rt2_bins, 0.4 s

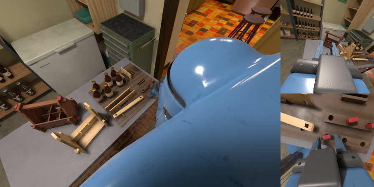R 385 -488 51, 41 16 -90, 37 -93 0, 47. L 270 403 445, 96 -24 -13, -24 -97 5, 26. Base. Camera 78 -50 878, 37 -39 -84, -72 -69 0

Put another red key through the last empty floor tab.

0 128 128 128 128 128 128 254 128 128 128 128 128 128 184 128 128 128
